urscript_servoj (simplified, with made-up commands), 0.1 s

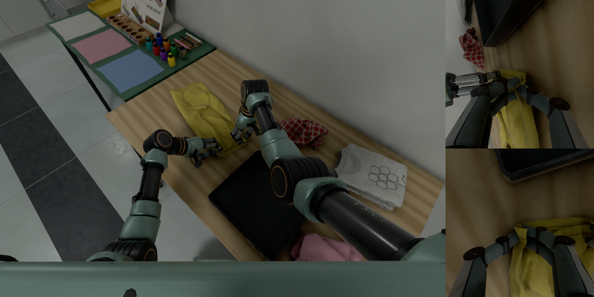R joints 43 -14 45 -7 -90 -111, 604 -81 817, -4 6 -100, -51 86 7, 6, tips 0 -10 140, 12 13 143, -12 13 143. L joints 10 -7 84 40 -74 -72, 541 24 827, 30 -71 -64, -25 59 -77, 0, tips 0 5 141, 12 -8 145, -12 -7 145. Torso joints 751. Base. Head 0 57. Camera 124 0 1499, 54 0 -84, 0 -100 0
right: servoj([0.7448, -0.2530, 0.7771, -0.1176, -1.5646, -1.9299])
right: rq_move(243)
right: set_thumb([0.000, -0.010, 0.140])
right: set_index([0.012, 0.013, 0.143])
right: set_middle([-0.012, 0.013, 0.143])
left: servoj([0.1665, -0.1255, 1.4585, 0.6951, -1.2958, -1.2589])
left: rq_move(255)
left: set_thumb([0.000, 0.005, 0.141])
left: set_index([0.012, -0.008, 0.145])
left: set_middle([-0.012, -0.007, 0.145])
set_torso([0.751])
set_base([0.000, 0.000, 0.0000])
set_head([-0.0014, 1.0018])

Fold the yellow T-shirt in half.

right: rq_move(254)
right: set_thumb([0.000, -0.009, 0.142])
right: set_index([0.012, 0.009, 0.144])
right: set_middle([-0.012, 0.010, 0.144])
left: set_thumb([0.000, -0.012, 0.131])
left: set_index([0.012, 0.009, 0.137])
left: set_middle([-0.012, 0.008, 0.137])
